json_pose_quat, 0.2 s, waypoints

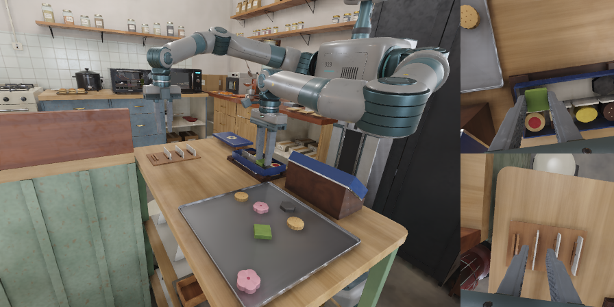R 755 -267 112, 0 0 -100, -100 -4 0, 30. L 492 37 59, 0 0 -100, 4 -100 0, 37. Base. Camera 950 603 345, -47 -81 -35, -87 48 5
{"right": {"position": [0.755, -0.267, 0.112], "rotation": [0.001, 0.721, -0.693, 0.001], "gripper": 0.030}, "left": {"position": [0.492, 0.037, 0.059], "rotation": [0.001, -1.000, -0.022, -0.002], "gripper": 0.037}, "base": [0.000, 0.000, 0.000]}

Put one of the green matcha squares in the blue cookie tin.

{"left": {"position": [0.492, 0.038, 0.033], "gripper": 0.035}}
